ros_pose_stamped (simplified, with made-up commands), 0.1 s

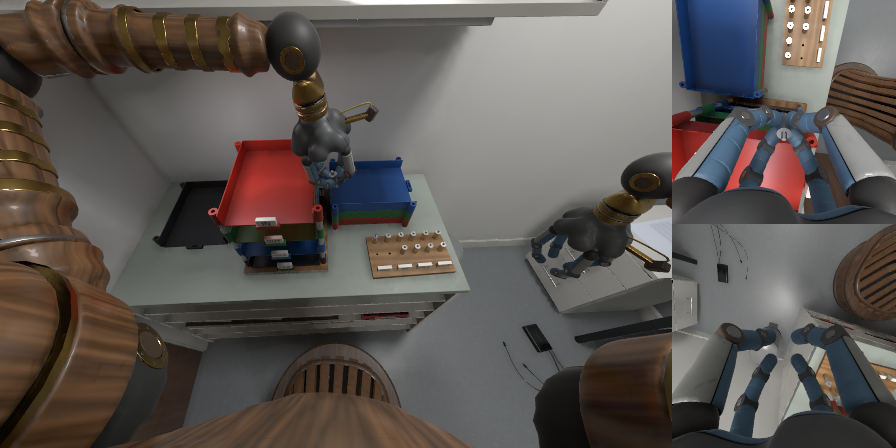R 437 -563 213, -9 -9 -99, 35 93 -12, 38, tips 0 -29 179, 28 0 179, 0 29 179, -29 0 179. L 539 50 373, 10 -19 -98, -52 -85 12, 13, tips 0 16 178, 17 0 177, 0 -16 178, -16 0 177. Base. Head 5 54. Camera 108 4 764, 59 6 -81, 9 -100 0
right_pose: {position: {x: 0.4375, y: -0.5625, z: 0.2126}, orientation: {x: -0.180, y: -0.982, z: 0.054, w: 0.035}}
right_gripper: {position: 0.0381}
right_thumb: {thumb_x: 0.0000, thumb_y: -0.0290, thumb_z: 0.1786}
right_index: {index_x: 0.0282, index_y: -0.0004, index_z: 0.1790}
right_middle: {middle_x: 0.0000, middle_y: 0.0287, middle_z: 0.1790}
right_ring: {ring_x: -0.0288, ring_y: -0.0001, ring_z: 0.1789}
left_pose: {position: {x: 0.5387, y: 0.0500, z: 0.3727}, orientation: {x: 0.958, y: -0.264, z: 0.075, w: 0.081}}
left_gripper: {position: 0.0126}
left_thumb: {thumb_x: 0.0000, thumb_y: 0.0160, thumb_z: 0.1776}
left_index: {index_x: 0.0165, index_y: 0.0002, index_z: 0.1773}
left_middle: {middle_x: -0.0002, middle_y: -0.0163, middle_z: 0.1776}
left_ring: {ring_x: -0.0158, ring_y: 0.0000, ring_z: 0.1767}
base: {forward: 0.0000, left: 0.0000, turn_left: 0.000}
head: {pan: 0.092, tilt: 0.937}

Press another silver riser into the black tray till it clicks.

right_pose: {position: {x: 0.4375, y: -0.5623, z: 0.2128}, orientation: {x: -0.180, y: -0.981, z: 0.054, w: 0.035}}
right_index: {index_x: 0.0285, index_y: -0.0005, index_z: 0.1792}
right_middle: {middle_x: 0.0000, middle_y: 0.0287, middle_z: 0.1793}
right_ring: {ring_x: -0.0284, ring_y: 0.0005, ring_z: 0.1792}
left_pose: {position: {x: 0.5394, y: 0.0947, z: 0.4002}, orientation: {x: 0.959, y: -0.263, z: 0.090, w: 0.046}}
left_gripper: {position: 0.0000}
left_thumb: {thumb_x: 0.0000, thumb_y: -0.0057, thumb_z: 0.1637}
left_index: {index_x: -0.0143, index_y: 0.0003, index_z: 0.1565}
left_middle: {middle_x: 0.0007, middle_y: 0.0146, middle_z: 0.1557}
left_ring: {ring_x: 0.0120, ring_y: 0.0001, ring_z: 0.1570}
base: {forward: -0.0001, left: -0.0002, turn_left: 0.000}
